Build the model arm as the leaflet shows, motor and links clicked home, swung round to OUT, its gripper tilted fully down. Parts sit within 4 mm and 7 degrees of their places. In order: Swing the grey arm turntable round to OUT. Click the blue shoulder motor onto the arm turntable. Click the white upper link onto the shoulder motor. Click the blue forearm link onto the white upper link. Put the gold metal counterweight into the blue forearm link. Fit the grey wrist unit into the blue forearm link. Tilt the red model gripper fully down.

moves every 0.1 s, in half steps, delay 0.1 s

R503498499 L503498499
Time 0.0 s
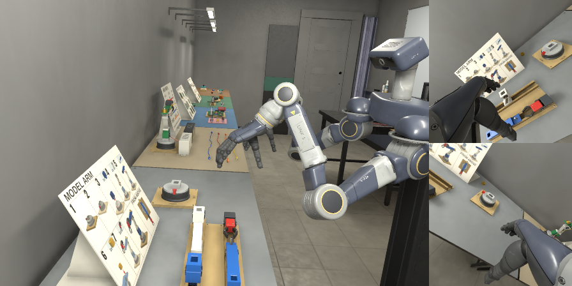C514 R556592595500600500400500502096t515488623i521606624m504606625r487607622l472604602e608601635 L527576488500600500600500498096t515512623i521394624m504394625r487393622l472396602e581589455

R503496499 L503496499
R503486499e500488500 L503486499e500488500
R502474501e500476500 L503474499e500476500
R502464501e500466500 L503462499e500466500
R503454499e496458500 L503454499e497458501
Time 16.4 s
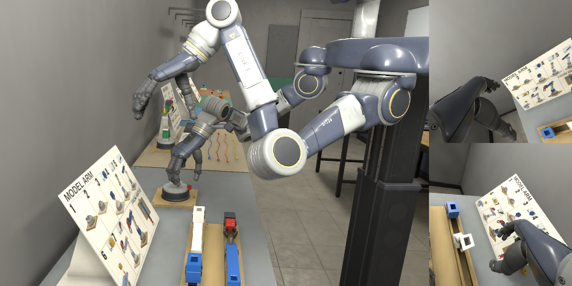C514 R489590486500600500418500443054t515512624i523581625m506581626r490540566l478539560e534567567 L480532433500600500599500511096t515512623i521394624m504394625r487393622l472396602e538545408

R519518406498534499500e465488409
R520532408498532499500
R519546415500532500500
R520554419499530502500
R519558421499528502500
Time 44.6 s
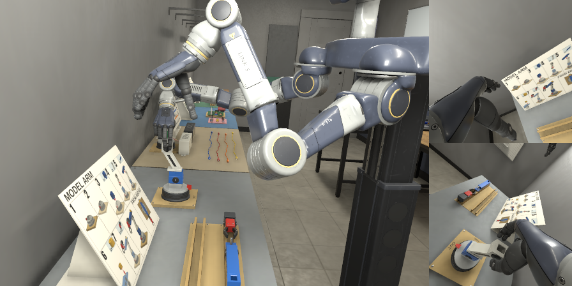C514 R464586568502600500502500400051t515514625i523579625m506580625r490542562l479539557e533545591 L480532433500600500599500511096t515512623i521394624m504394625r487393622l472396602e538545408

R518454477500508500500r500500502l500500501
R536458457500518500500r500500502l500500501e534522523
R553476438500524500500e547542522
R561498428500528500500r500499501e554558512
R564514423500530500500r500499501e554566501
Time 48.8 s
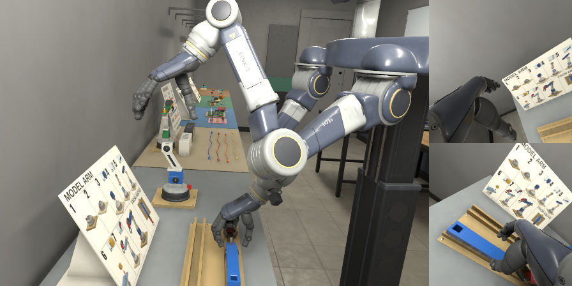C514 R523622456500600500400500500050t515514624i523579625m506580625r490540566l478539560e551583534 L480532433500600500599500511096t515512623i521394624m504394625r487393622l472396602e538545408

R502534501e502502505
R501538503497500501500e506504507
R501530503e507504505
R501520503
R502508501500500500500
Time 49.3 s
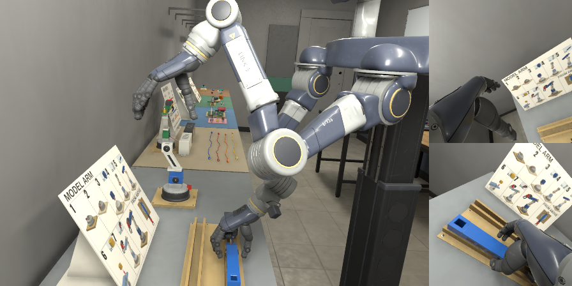C514 R523631456500600499400500500050t515514624i523579625m506580625r490540566l478539560e553584535 L480532433500600500599500511096t515512623i521394624m504394625r487393622l472396602e538545408

R502502501
hold
hold
Rt500504500i501496500m500496500
Rt500505500i501495500m500495500
Rt500505500i500495500m500495500
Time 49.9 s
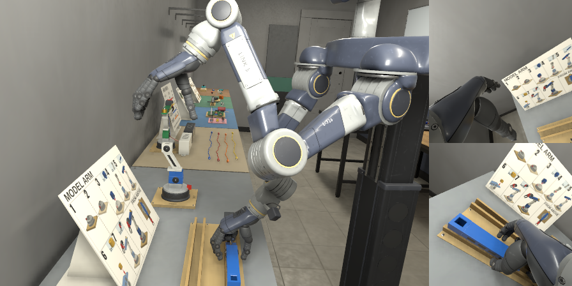C514 R523631456500600500400500500044t515517624i524576625m506577625r490540566l478539560e553584535 L480532433500600500599500511096t515512623i521394624m504394625r487393622l472396602e538545408

Rt500504500i500495500m500495500
Rt500504500i500495500m500495500
Rt500504500i500495500m500495500
Rt500504500i500495500m500495500
Rt500504500i500495500m500495500
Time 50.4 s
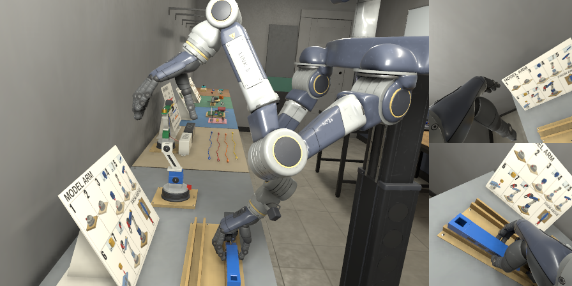C514 R523631456500600500400500500031t515523625i524569625m506569625r490540566l478539560e553584535 L480532433500600500599500511096t515512623i521394624m504394625r487393622l472396602e538545408

Rt500505500i500495500m500495500
Rt500505499i499498499m500498499
Rt501516496i499493498m500494497r500500498l501501498
Rt502526491i498488496m500489495r500500497
R501498503t503528490i498486496m500487495l501501497
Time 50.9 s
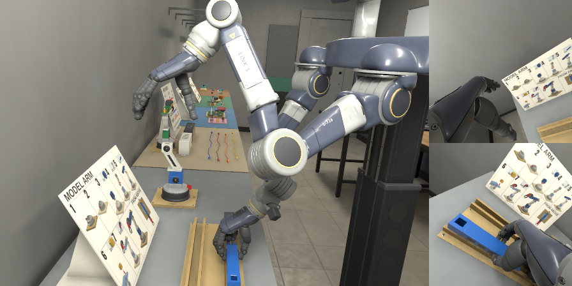C514 R523631456500600500400500500027t515525624i524567625m506567625r490540565l479539559e553584535 L480532433500600500599500511096t515512623i521394624m504394625r487393622l472396602e538545408

R501490503t503528491i498485496m499486495r500500497
R503482503t502527491r500500497l501500498
R502468501l500500498
R502458501r500500497l500500498
R502456501
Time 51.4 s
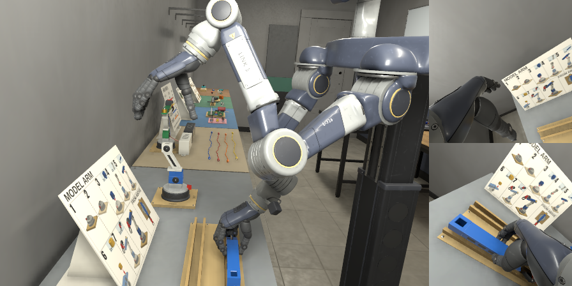C514 R523625456500600499400500500026t515526624i523567625m505567625r490540560l479540555e552583534 L480532433500600500599500511096t515512623i521394624m504394625r487393622l472396602e538545408

R501462503r500501497l500501498
R501476503
hold
Rr500501498l500501498
hold
R500496504
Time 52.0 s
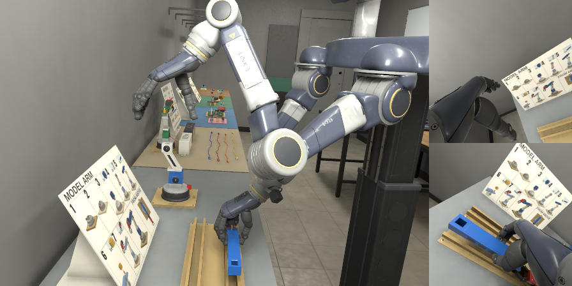C514 R523620456500600500400500500026t515526624i523567625m505567625r490542557l478541552e551582534 L480532433500600500599500511096t515512623i521394624m504394625r487393622l472396602e538545408

R492486525500490500500r500502499
R479476550500480500500
R469466572498472499500e517516581
R463458586498468499500e527516590
R460454592500466500500e535514585
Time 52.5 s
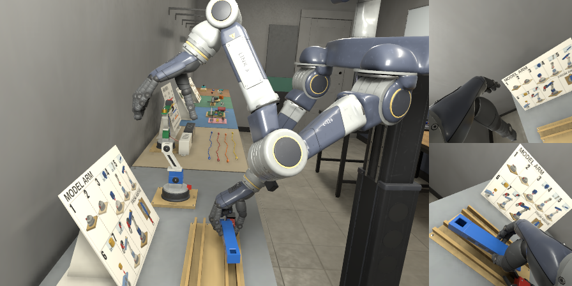C514 R517614467500600499401500484026t515526624i523567625m505567625r490543556l478542551e555586550 L480532433500600500599500511096t515512623i521394624m504394625r487393622l472396602e538545408

R459454589500464500500e537508575
R459456589500464500500e532502568
R459456591500464500500e521494563
R459456591500464500500e508486562
R459456591500464500500
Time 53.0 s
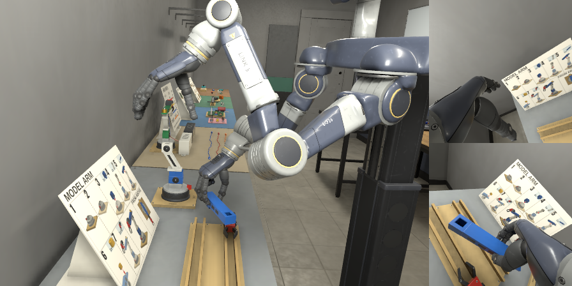C514 R506602491501600498412500452026t515526624i523567625m505567625r490543556l478542551e562586568 L480532433500600500599500511096t515512623i521394624m504394625r487393622l472396602e538545408

R459456591500464500500
R459454591500464500500
R459456591501464498500
R459456589501464498500
R460454587498464499500
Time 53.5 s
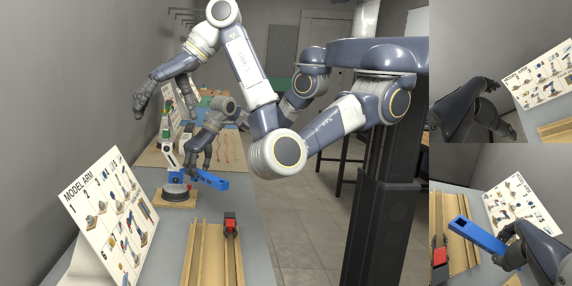C514 R493590516501600499433500425026t515526624i523567626m505567625r490543556l478542551e557576584 L480532433500600500599500511096t515512623i521394624m504394625r487393622l472396602e538545408

R462454588498464499500
R462456588500464500500e467442542
R460456587500464500500
R460454587498464499500
R460456587498464499500
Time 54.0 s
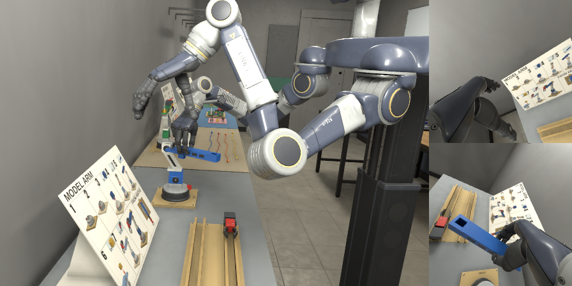C514 R482578540502600499462500407026t515526624i523567626m505567625r490543556l478542551e548561594 L480532433500600500599500511096t515512623i521394624m504394625r487393622l472396602e538545408

R459462589500462500500
R460470587500464500500
R465486576500468500500
R473500562502474501500
R480510546502480501500
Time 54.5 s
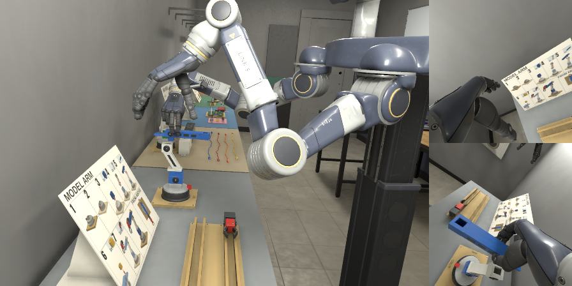C514 R470571563503600498494498400026t515526624i523567626m505567625r490543556l478542551e537545595 L480532433500600500599500511096t515512623i521394624m504394625r487393622l472396602e538545408

R487514529502486501500
R496510514
hold
hold
hold
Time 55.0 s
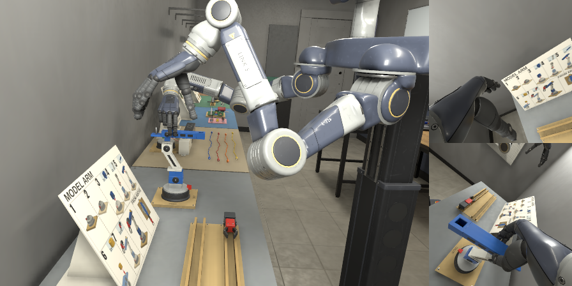C514 R468573569503600499502499400026t515526624i523567626m505567625r490543556l478542551e535543594 L480532433500600500599500511096t515512623i521394624m504394625r487393622l472396602e538545408

R503498499
hold
R502502496
R502508496
R502508496499502497500
R503504497e497494501
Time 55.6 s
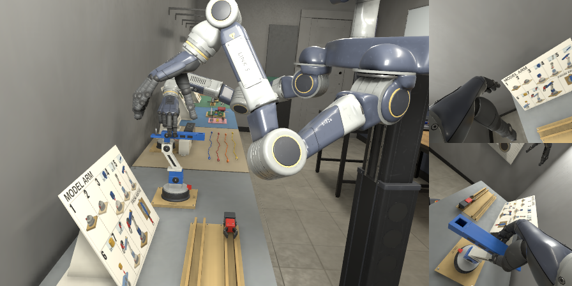C514 R467575568504600499501499400026t515526624i523567626m505567625r490543556l478542551e535543594 L480532433500600500599500511096t515512623i521394624m504394625r487393622l472396602e538545408

R503504499500500500500
R503506499
R503508499
R503508499
R503506499
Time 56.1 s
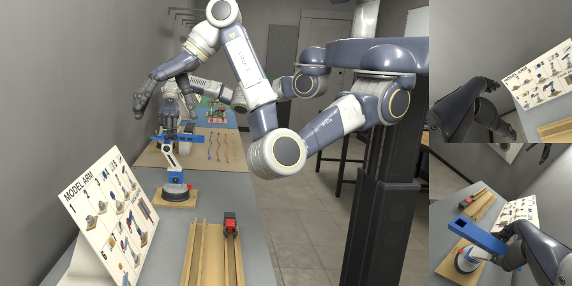C514 R468577568504600499502499400026t515526624i523567626m505567625r490543556l478542551e535543594 L480532433500600500599500511096t515512623i521394624m504394625r487393622l472396602e538545408

hold
hold
R500496500
R500490500
R502486501
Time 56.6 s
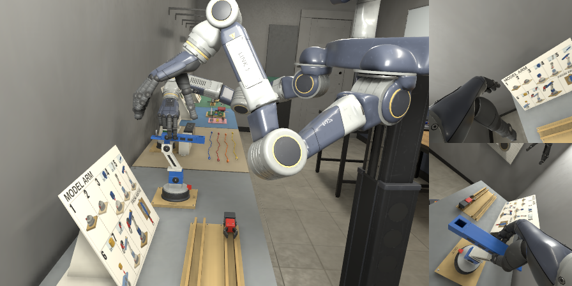C514 R467576568504600499501499400026t515525624i523567626m505567625r490543556l478542551e535543594 L480532433500600500599500511096t515512623i521394624m504394625r487393622l472396602e538545408

R503484499
R505488498
R505494498
hold
hold
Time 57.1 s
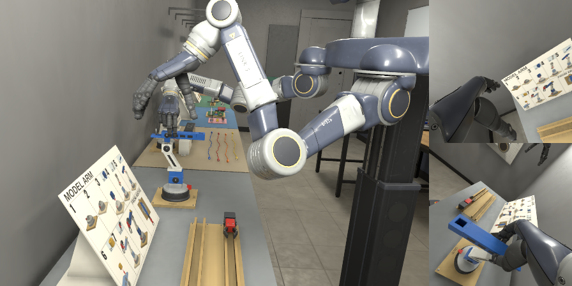C514 R467574568504600499501499400026t515525624i523567626m505567625r490543556l478542551e535542594 L480532433500600500599500511096t515512623i521394624m504394625r487393622l472396602e538545408

hold
hold
R503498497
R504496495t501527491i498485495m500487495
hold
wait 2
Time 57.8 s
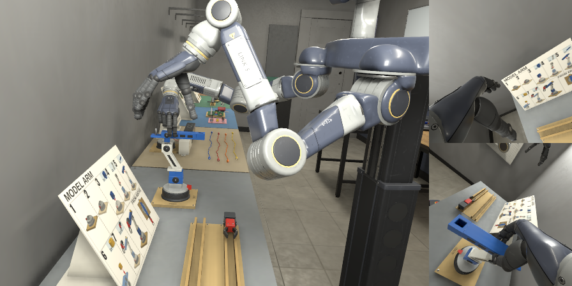C514 R467574568504600499501499400026t514525624i523566625m506567625r490543556l478542551e535542594 L480532433500600500599500511096t515512623i521394624m504394625r487393622l472396602e538545408

R502502501
R502504501499502497500
R503504499
R503502499
R503506499
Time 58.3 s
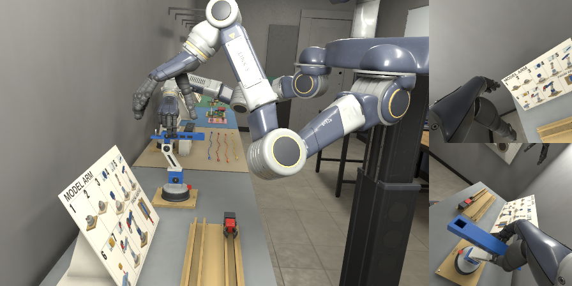C514 R467575568505600498501498400026t514525624i523566625m506567625r490543556l478542551e535542594 L480532433500600500599500511096t515512623i521394624m504394625r487393622l472396602e538545408

R503508499
R503508499
R503508499
hold
hold
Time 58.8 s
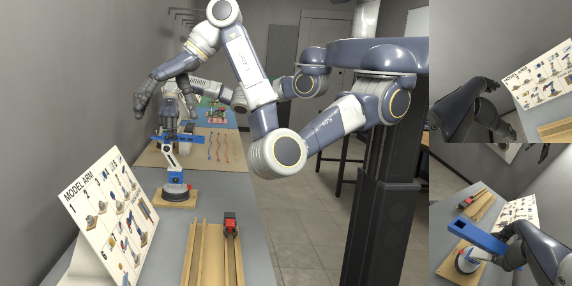C514 R468577568505600498501498400026t515525624i523566625m506567625r490543556l478542551e535543594 L480532433500600500599500511096t515512623i521394624m504394625r487393622l472396602e538545408

hold
R500498500
R500490500
R500486500
R503484499
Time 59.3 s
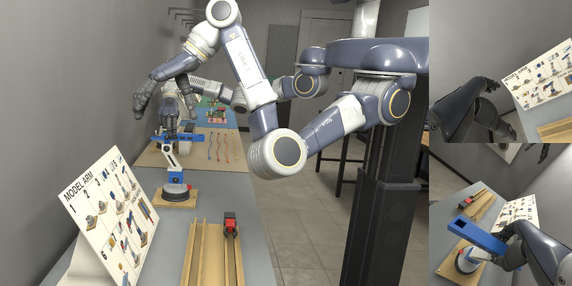C514 R467576568505600498500498400026t514525624i523566625m506567625r490543556l478542551e535543594 L480532433500600500599500511096t515512623i521394624m504394625r487393622l472396602e538545408

Rt503528491
R505494498
hold
hold
R501500498
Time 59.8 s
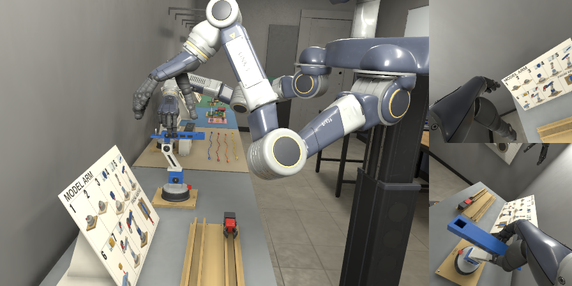C514 R467574568505600498500498400026t514525624i523566625m506567625r490543556l478542551e535542594 L480532433500600500599500511096t515512623i521394624m504394625r487393622l472396602e538545408

R501502498503502499500
R503502499
R505502498
R505506498
R503508499
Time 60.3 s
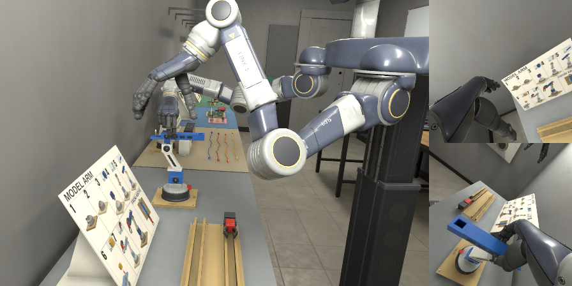C514 R467576568505600499500499400026t514525624i523566625m506567625r490543556l478542551e535543594 L480532433500600500599500511096t515512623i521394624m504394625r487393622l472396602e538545408

R503508499
R503508499
R503504499
hold
Rt504528490
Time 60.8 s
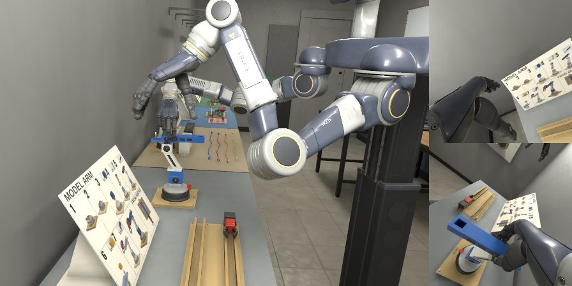C514 R467578568505600499500499400026t514525624i523566625m506567625r490543556l478542551e535544593 L480532433500600500599500511096t515512623i521394624m504394625r487393622l472396602e538545408

hold
hold
R503502499
R503508499
R503510499
R503510499
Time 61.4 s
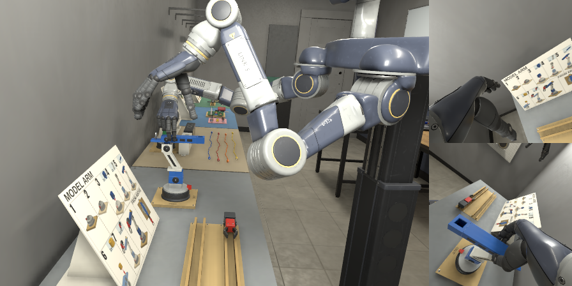C514 R467579568505600499500499400026t515526624i523567625m506567625r490543556l478542551e535544593 L480532433500600500599500511096t515512623i521394624m504394625r487393622l472396602e538545408

R503508499
R503506499
R503508499
R503510499
hold
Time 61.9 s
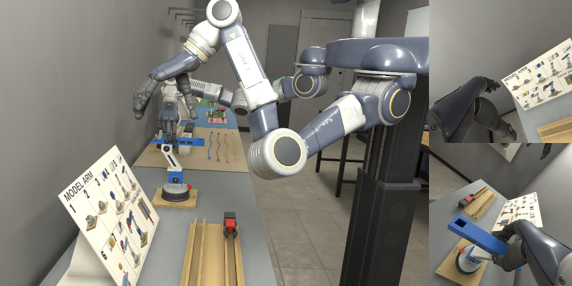C514 R467580568505600499500499400026t515525624i523566625m506566625r490543556l478542551e535545593 L480532433500600500599500511096t515512623i521394624m504394625r487393622l472396602e538545408

hold
R502504501
R502500501
R503496499
R503494499
hold
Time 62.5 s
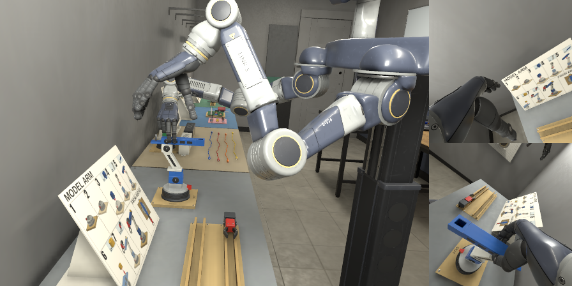C514 R467580568505600499500499400026t515525624i523566625m506567625r490543556l478542551e535545593 L480532433500600500599500511096t515512623i521394624m504394625r487393622l472396602e538545408

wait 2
Rt501514497i499492498m500493498
Rt501500500i500499500m500499500
Rt500499500i500501500m500501500
Rt500498500i500503500m500503500
Rt500497500i500504500m500504500
Rt500493500i500508500m500508500r500499502l500499501
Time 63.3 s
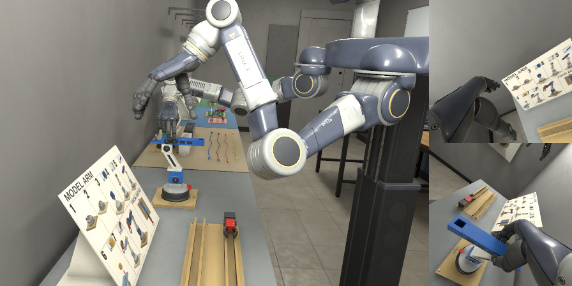C514 R467580568505600499500499400032t515523624i523569626m506569625r490543556l478542551e535545593 L480532433500600500599500511096t515512623i521394624m504394625r487393622l472396602e538545408

Rt500492500i500508500m500508500r500496504l501497503
Rt500495500r500499505l500499504
Rr500499503l501499503
Rm500501500r500501504l500501504
Rr500500504l501499504
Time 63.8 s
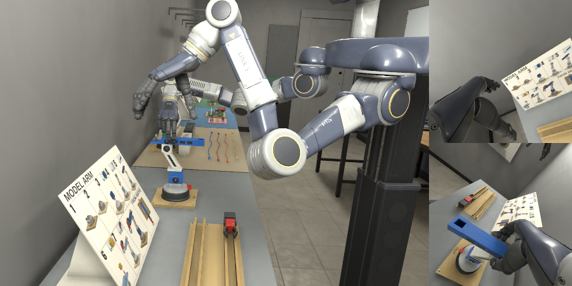C514 R467580568505600499500499400047t515515624i523578626m506578625r490541561l478540555e535545593 L480532433500600500599500511096t515512623i521394624m504394625r487393622l472396602e538545408

Rl501499504
R501488498500504500500
R500466496500508500500r500499501l500500501
R499454491499514502500r500499501e502484510
R498458484500524504500r500499501
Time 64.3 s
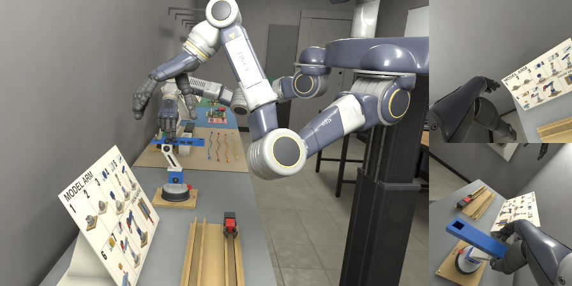C514 R467575568505600499495499400048t515515624i523578626m506578625r490541565l479539559e536543594 L480532433500600500599500511096t515512623i521394624m504394625r487393622l472396602e538545408

R497470481502532505500r500500501
R498480480500534504500
R496484479500534504500
R496486479501536503500
R499486478500536504500
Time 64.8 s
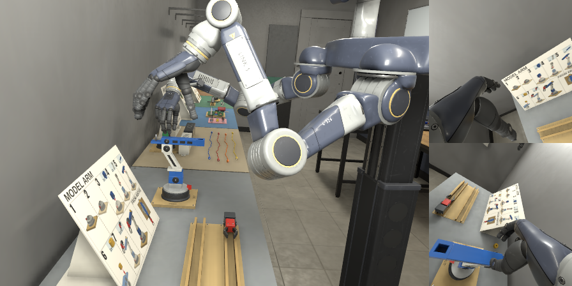C514 R465569563501600499466500406048t515515624i523578626m506578625r490541566l479539560e541548597 L480532433500600500599500511096t515512623i521394624m504394625r487393622l472396602e538545408

R498486480502536505500
R498486480502534505500e511508505
R497486477500534504500e509506504
R496486479500536504500
R496486479502536505500
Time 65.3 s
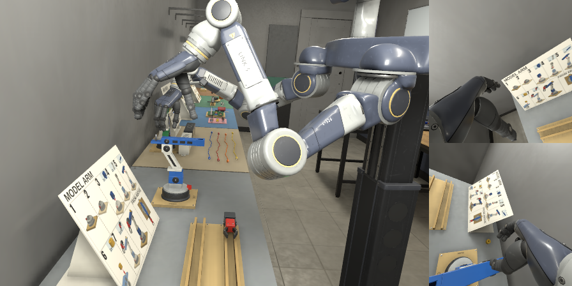C514 R464565557497600500437498423048t515515624i523578626m506578625r490541566l479539560e544551598 L480532433500600500599500511096t515512623i521394624m504394625r487393622l472396602e538545408

R496490479502536505500
R492498477501534503500
R483512473501534503500
R475530472502536505500
R464550472502536505500e488518477
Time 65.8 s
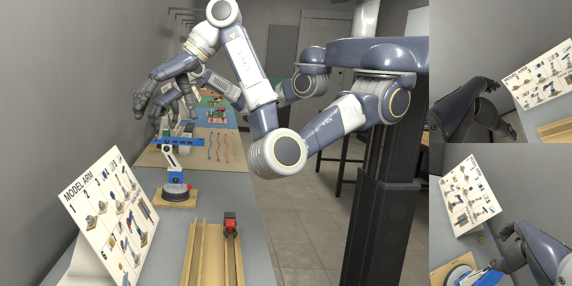C514 R460566551494600503415497448048t515515624i523578626m506578625r490541566l479539560e544554595 L480532433500600500599500511096t515512623i521394624m504394625r487393622l472396602e538545408

R454568469502532505500
R449578472500530504500
R449584472500530504500
R451584472502528505500
R455580474503526503500
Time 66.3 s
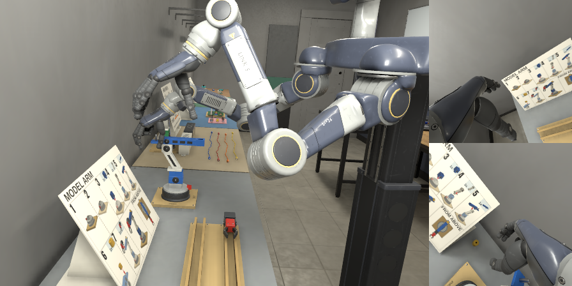C514 R446586543492599506403494476048t515515624i523578626m506578625r490541566l479539560e539561585 L480532433500600500599500511096t515512623i521394624m504394625r487393622l472396602e538545408

R459568478501522503500e476506459
R469556482500518504500e479502467
R479536489501512503500
R493514497501506503500
hold
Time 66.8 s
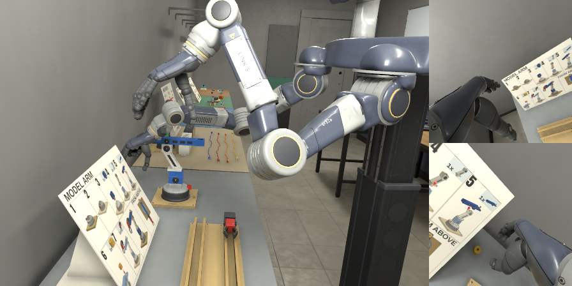C514 R437601538492599509401492492048t515515624i523578626m506578625r490541566l479539560e535562577 L480532433500600500599500511096t515512623i521394624m504394625r487393622l472396602e538545408

R504498502
hold
Re498506488
Re503522473
Re506530461
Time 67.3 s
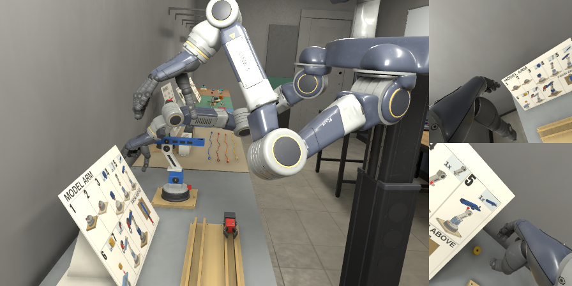C514 R437601538491599509401491492048t515515624i523578626m506578625r490541566l479539560e536564575 L480532433500600500599500511096t515512623i521394624m504394625r487393622l472396602e538545408

R503498499e507530459
Re508536447
Re508530451
Re504522456
Re504518456
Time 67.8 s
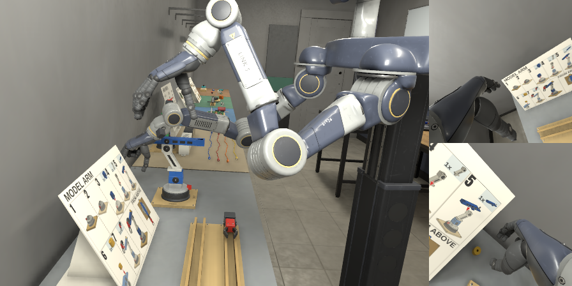C514 R437601538491599509401492492048t515515624i523578626m506578625r490541566l479539560e539572564 L480532433500600500599500511096t515512623i521394624m504394625r487393622l472396602e538545408

Re504516456
Re502514455
Re501510457
Re501506457
Re500504465
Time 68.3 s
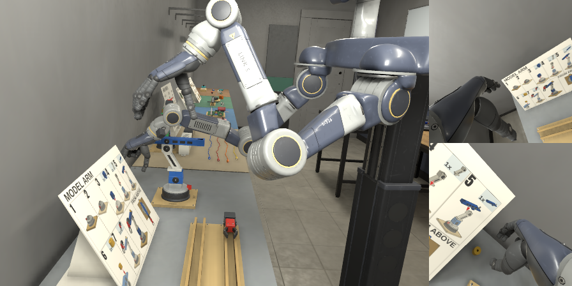C514 R437601538491599509401491492048t515515624i523578626m506578625r490541566l479539560e541576552 L480532433500600500599500511096t515512623i521394624m504394625r487393622l472396602e538545408

R502500501
hold
hold
hold
R498520499500502500500
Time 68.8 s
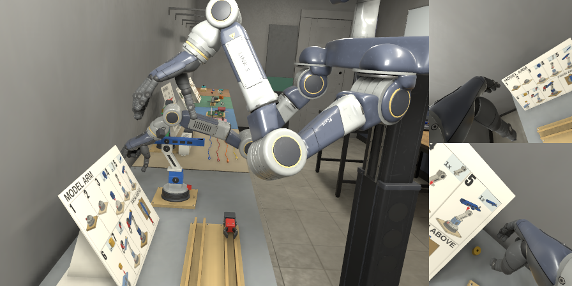C514 R437601538491599509401491492048t515515624i523578626m506578625r490541566l479539560e541577550 L480532433500600500599500511096t515512623i521394624m504394625r487393622l472396602e538545408

R494544499500504500500
R487566499500506500500
R483578499500506500500
R485582500500506500500
R487576501500506500500
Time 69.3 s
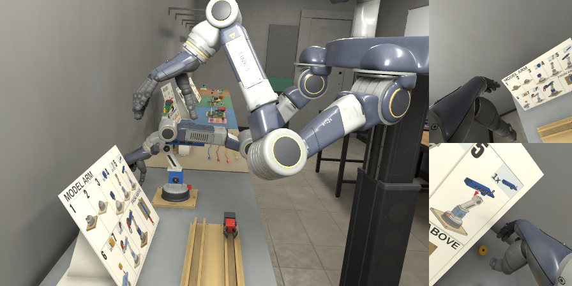C514 R433619538492599509400493497048t515515624i523578626m506578625r490541566l479539560e540577549 L480532433500600500599500511096t515512623i521394624m504394625r487393622l472396602e538545408

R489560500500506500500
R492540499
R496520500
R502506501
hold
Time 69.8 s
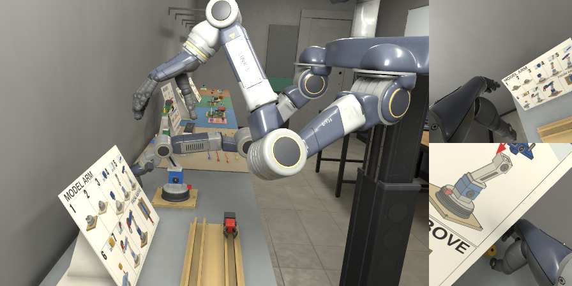C514 R431629538493599510400493500048t515515624i523578626m506578625r490541566l479539560e538575548 L480532433500600500599500511096t515512623i521394624m504394625r487393622l472396602e538545408

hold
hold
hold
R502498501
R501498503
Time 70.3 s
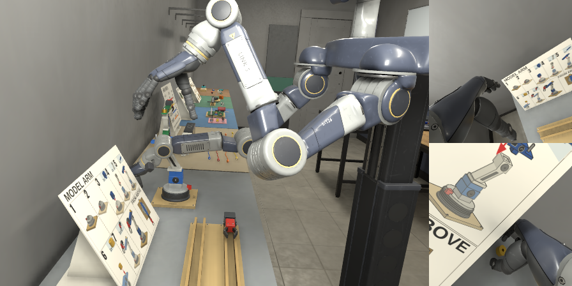C514 R431629538493599510400493500048t515515624i523578626m506578625r490541566l479539560e538575548 L480532433500600500599500511096t515512623i521394624m504394625r487393622l472396602e538545408

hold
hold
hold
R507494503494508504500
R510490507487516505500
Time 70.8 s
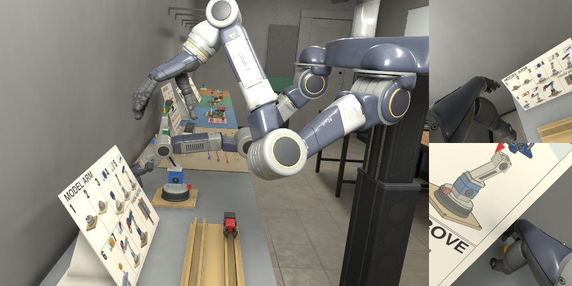C514 R431629538492599508400492502048t515515624i523578626m506578625r490541566l479539560e539575548 L480532433500600500599500511096t515512623i521394624m504394625r487393622l472396602e538545408

R513490510482522505500
R512490512480526507500
R512492512479528508500
R510492513479528508500
R507492514482528507500
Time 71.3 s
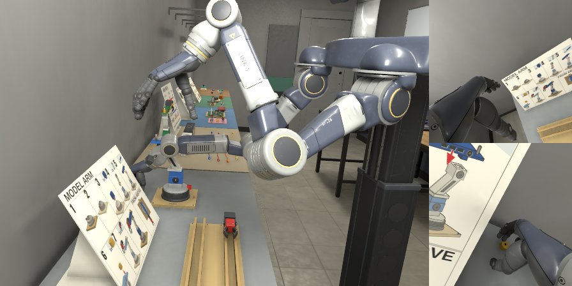C514 R433627541485599492405488528048t515515624i523578626m506578625r490541566l479539560e545580548 L480532433500600500599500511096t515512623i521394624m504394625r487393622l472396602e538545408

R502494516482528507500
R499496517482530507500
R497498518482530505500
R494500519485530504500
R489502519485532504500
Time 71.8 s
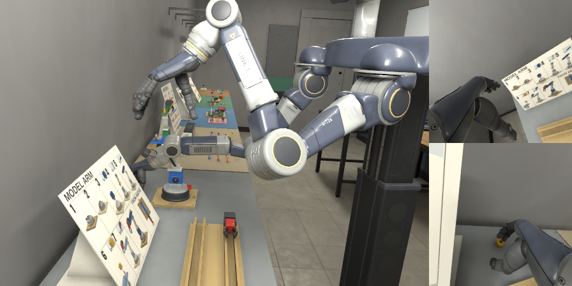C514 R432626545476595481417490555048t515515624i523578626m506578625r490541566l479539560e546581546 L480532433500600500599500511096t515512623i521394624m504394625r487393622l472396602e538545408

R485504520485532504500
R482504523488532503500
R482506523490532502500
R480506522490530502500
R481506520493526501500
